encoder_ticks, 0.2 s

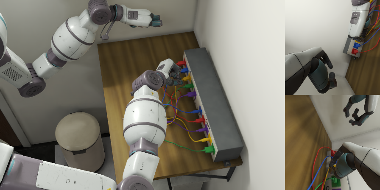R joints 74 16 -86 93 8 -44 18, 728 230 53, 67 0 -74, 26 94 23, 0, tips 20 47 153, 29 65 153, 8 50 80. L joints 19 17 20 125 24 -64 -43, 652 445 179, 55 42 -72, -81 45 -36, 5, tips 24 -40 133, 27 -77 135, 9 -54 93. Torso joints 533. Base. Camera 418 -640 1205, 10 58 -81, 98 -18 -1
2886,2228,1072,3110,2136,1551,2249,0,20,47,153,29,65,153,8,50,80,2260,2237,2276,3470,2323,1321,1559,5,24,-40,133,27,-77,135,9,-54,93,533,0,0,2048

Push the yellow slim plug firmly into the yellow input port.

2889,2225,1073,3101,2141,1557,2246,0,24,54,152,30,66,153,8,50,80,2261,2237,2275,3469,2323,1321,1559,5,24,-39,134,26,-77,135,9,-54,93,533,0,0,2048
